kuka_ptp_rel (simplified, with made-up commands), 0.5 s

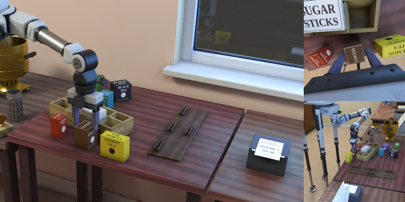R joints -36 106 94 134 80 76 -99, 538 -178 79, -1 0 -100, 5 -100 0, 65. Torso joints 564. Base. Camera -468 -976 750, 80 44 -41, 50 -86 5

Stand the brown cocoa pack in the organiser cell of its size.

PTP_REL {A1 0.24, A2 -0.39, A3 1.08, A4 0.11, A5 1.02, A6 -0.55, A7 -0.30}
GRIP(51.4)
SET_base({forward -0.2, left 0.3, turn_left 0.01})
